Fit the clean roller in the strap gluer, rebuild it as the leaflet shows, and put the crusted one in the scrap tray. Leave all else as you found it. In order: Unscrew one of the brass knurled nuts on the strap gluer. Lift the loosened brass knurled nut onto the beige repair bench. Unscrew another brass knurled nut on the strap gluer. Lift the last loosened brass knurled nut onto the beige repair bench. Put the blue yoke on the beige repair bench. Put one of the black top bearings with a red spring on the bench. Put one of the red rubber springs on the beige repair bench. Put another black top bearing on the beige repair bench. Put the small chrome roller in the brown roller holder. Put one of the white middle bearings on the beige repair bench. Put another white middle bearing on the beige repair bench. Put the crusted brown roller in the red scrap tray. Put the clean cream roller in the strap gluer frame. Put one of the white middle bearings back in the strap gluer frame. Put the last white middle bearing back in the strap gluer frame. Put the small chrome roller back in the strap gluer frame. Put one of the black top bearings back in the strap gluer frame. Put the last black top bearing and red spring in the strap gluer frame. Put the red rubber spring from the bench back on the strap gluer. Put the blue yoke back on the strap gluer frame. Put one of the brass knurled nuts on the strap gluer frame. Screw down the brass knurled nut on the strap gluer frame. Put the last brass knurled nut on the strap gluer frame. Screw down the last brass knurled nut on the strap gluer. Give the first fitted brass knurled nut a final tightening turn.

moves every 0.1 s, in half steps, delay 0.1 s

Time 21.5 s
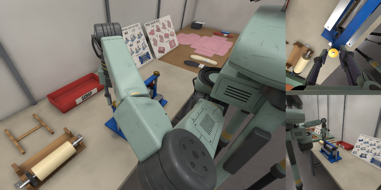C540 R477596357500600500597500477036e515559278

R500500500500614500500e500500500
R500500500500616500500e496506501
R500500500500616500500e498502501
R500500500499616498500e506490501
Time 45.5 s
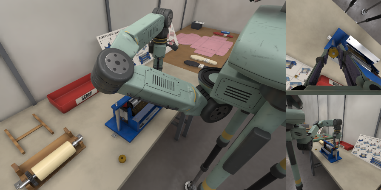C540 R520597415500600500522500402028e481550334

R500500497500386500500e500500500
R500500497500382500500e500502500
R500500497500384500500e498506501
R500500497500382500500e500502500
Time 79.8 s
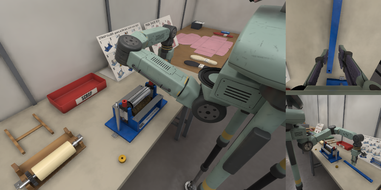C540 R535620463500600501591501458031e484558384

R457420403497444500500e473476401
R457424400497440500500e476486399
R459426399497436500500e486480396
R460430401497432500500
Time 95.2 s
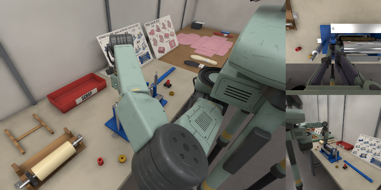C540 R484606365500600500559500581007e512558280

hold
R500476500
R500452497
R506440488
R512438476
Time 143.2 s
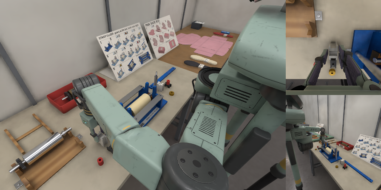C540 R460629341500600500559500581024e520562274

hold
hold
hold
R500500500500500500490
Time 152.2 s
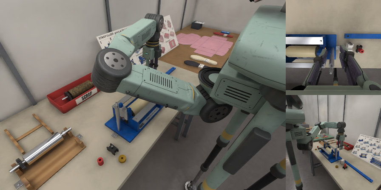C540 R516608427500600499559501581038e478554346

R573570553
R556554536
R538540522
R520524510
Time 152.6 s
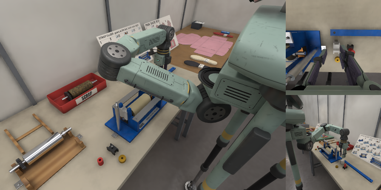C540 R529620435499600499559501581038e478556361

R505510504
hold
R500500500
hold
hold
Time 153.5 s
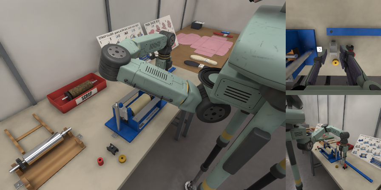C540 R530627436500600500559500581038e477559363

R500520500
R500508500
hold
R500500500500500500478
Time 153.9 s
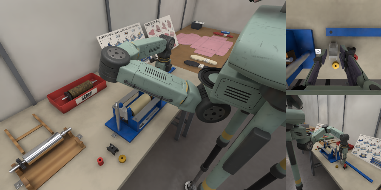C540 R530630436500600500559500581037e477560363

hold
hold
hold
hold
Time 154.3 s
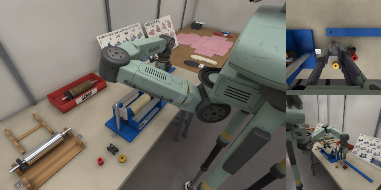C540 R530630436500600500559500581024e477560363

hold
hold
hold
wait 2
R500478500
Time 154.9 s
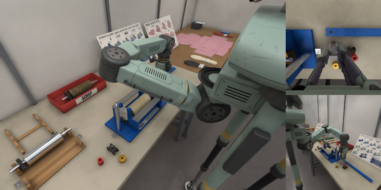C540 R530630436500600500559500581024e477560363

R496450498
R485422496
R472404496e507472473
R461398491500500500500e507474465
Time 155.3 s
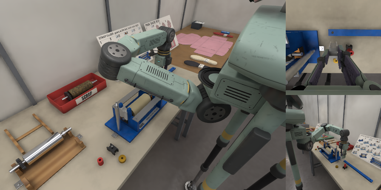C540 R525611435500600500559500581024e479555358

R452400485e506476461
R445402476
R443406465
R448420452
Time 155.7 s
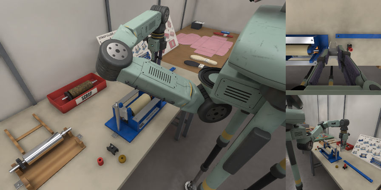C540 R514590429500600501559499581024e480550348

R457438437
R473468426
R492502421
R511532430
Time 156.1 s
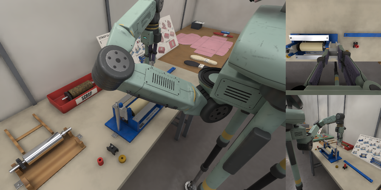C540 R509585415500600501559499581024e482550333

R522552442e496536451
R519554464
R508544484
R502524496
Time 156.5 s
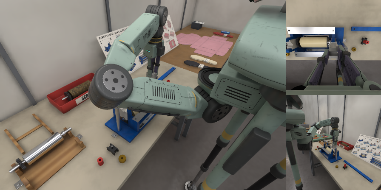C540 R513595406500600500559500581024e481557325

R500508500
R500502500
hold
hold
hold
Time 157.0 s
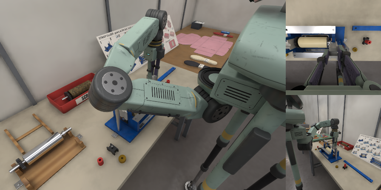C540 R513596406500600500559500581024e481557325

R500502500
R500506500
R500510500
R500512500
hold
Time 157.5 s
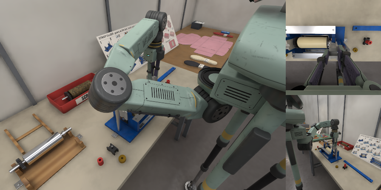C540 R513598406500600500559500581024e480558325

hold
hold
R500514500
R500530500
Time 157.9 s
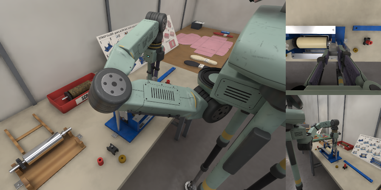C540 R513600406500600500559500581024e480559324

R500536500
R502536499
R500538500
R500536500
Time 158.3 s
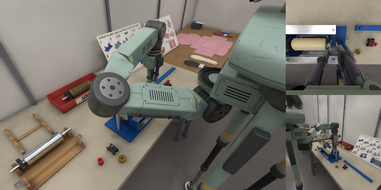C540 R513608406500600500559500581024e479562324

R500536500
R500532500
R500518500
R500506500
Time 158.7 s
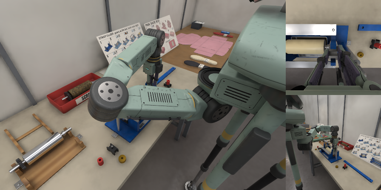C540 R513615406500600500559500581024e479565323

hold
hold
R500502500500500500514
R500502500500500500506
hold
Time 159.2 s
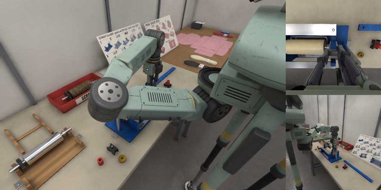C540 R513615406500600500559500581028e479565323

hold
hold
hold
R500474500
R500448500
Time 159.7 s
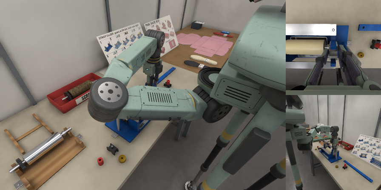C540 R513613406500600500559500581030e479564323

R500432500e506474505
R499426498500502500530e506476505
R485426489500510500500
R468434476499518498500e518478470
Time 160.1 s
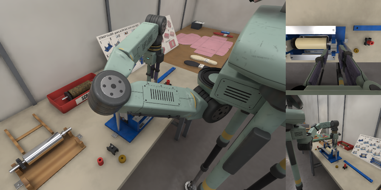C540 R512597405499600500562500579036e481559323

R438454456499528498500e529484437
R415480438500538500500e536498417
R403502427500552500500e543506409
R399516425498564501500e553496412
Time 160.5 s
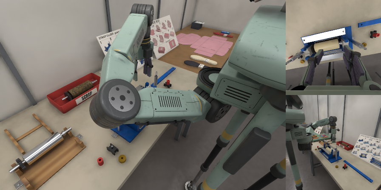C540 R495591393501600500582499558060e488558307

R403524427498574501500e538518430
R408528431500578503500e513554453
R402532430501574502500e520540456
R401532431500560500500e540490456
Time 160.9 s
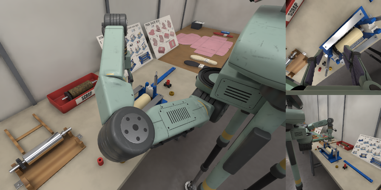C540 R474597377501600501600499505060e495565294

R398532428498550501500e540478463
R400532430500540503500e530482476
R397532429500532503500e515500484
R396532428500528503500e501518492
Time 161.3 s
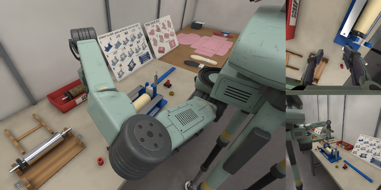C540 R451604361501600500596499473060e501562288

R398534428500524503500
R398534428500522503500
R400534430500522503500
R398534431500520503500
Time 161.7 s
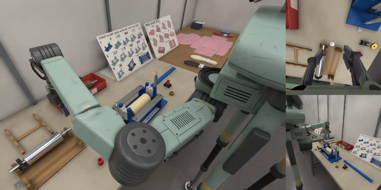C540 R429611345501600501590500456060e498569289

R402534433498520501500
R408532438498520501500
R429526453498516504500
R452520468498512504500
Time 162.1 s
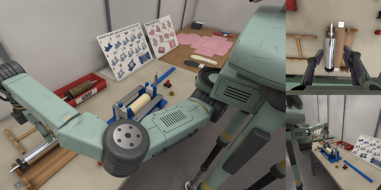C540 R411618332501600501583499444060e491573295

R471512481498508504500
R486504495500504503500
hold
hold
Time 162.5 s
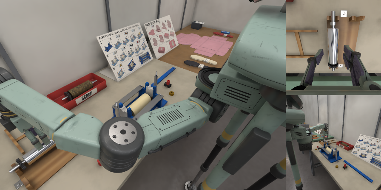C540 R407619329500600500580500441060e490573297

hold
hold
R500518500
R500536500
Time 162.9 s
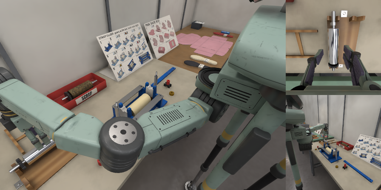C540 R407620329500600500580500441060e490574297

R500548500
R500548500
R500544500
R500534500
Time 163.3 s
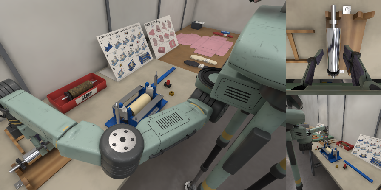C540 R407632329500600500581500441060e490579295

R500520500
R500508500
hold
R500500500500500500470
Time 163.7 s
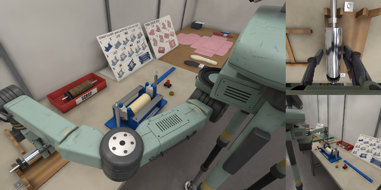C540 R407633329500600500581500441060e490581295

hold
hold
hold
hold
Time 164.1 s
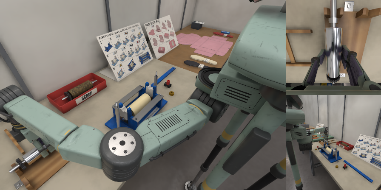C540 R407633329500600500581500441043e490581295

hold
hold
hold
hold
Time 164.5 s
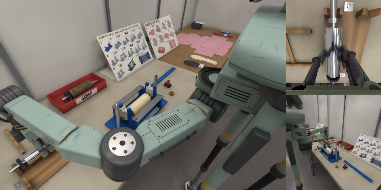C540 R407633329500600500581500441043e490581295

hold
R498476501
R501450502
R510424507
R525412514
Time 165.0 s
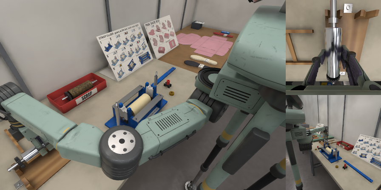C540 R407627329500600500581500441043e490576295

R547422530
R568438542
R576452551e530464476
R583458556e532454479
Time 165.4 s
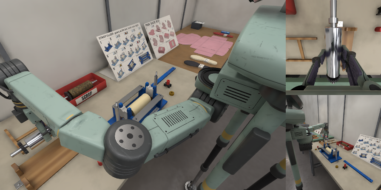C540 R418613337499600500581501441043e496568291

R582464559e527460486
R583466561e521468492
R585468562e516474495
R583466563e512476499
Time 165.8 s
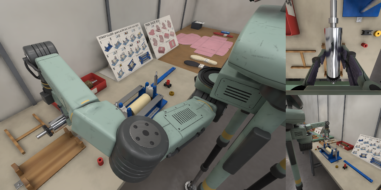C540 R436606350499600500581500441043e501561288

R581468560e510474503
R583468563e507472507
R585470562e501478509
R583470561e494488512
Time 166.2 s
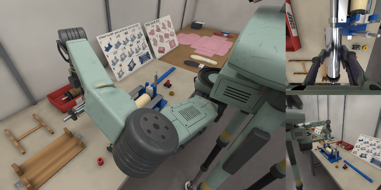C540 R454600364499600500581501441043e503556289

R585472559
R587476558
R592480555
R592484552e491482521
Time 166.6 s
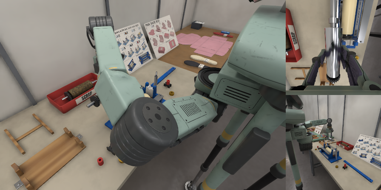C540 R473595376499600500581500441043e502551293

R593496543e488490521
R590510536
R574530523e488506511
R553546511e473538507
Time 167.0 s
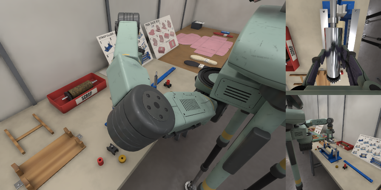C540 R493597385499600500581501441043e500550296

R525548504e474544504
R508542501
R500522500
R500504500
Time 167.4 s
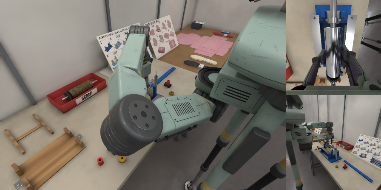C540 R498607386500600500581500441043e496557296

hold
hold
R500498500498500501500
R500502500
R501506502
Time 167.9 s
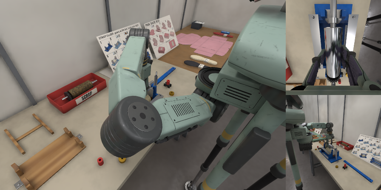C540 R498608386500600500581500441043e496557296

R502506499
R502506499
R500506500
R500506500
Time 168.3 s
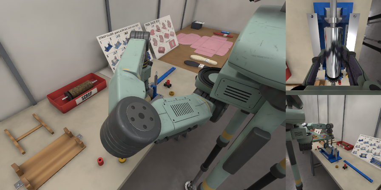C540 R498611386500600500581500441043e495558296

R500506500
R500506500
R500506500
R502506499
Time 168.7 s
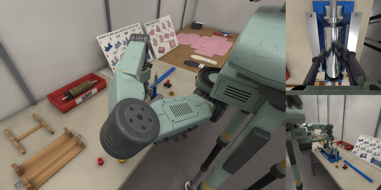C540 R498613386500600500581500441043e495559296

R502506499
hold
hold
R500502500500500500515
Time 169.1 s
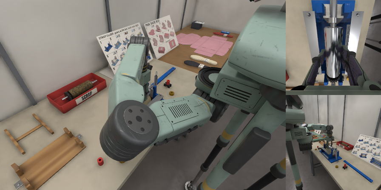C540 R498615386500600500581500441043e495559296

hold
hold
hold
hold
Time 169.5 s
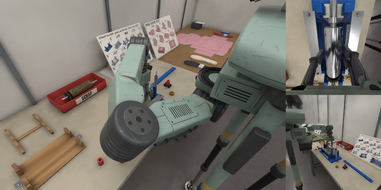C540 R498615386500600500581500441058e495560296

hold
R500476500
R499450498500498500464
R500434493500490500500
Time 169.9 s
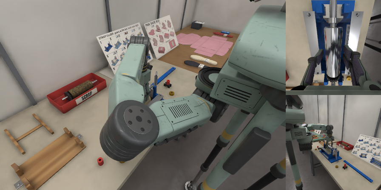C540 R498611386500600500581500441058e496558296

R497432482500476500500
R490442448500448500500
R484462413499422498500
R477488390499406498500
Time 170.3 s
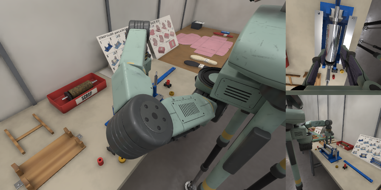C540 R497598378500600500594500466033e508552287

R470514384500404500500e618498421
R460534391498412501500
R453546398497422500500
R446560401499430498500
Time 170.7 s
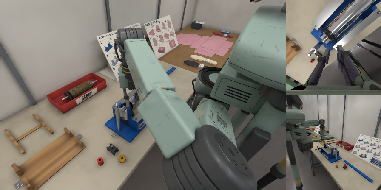C540 R489602353500600500594500535022e531554272

R445566414500440500500
R447570427498450501500
R452572441497458502500
R465562461498468504500
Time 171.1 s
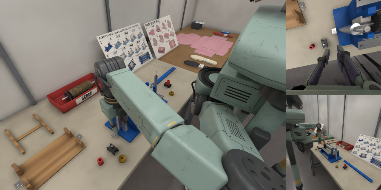C540 R478617335501600500570499571022e537559267

R479546478500478503500
R491524491498490501500
R496510498
hold
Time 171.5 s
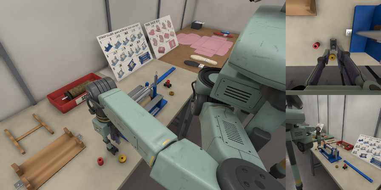C540 R474625331500600500559500580022e537561267

R501500502500500500500
hold
hold
R500516500
R501532502
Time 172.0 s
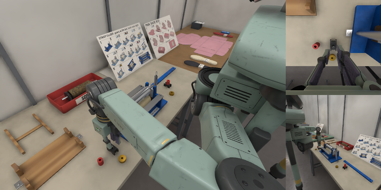C540 R474626331500600500559500581022e537562267

R501538502
R501532502
R500520500
hold
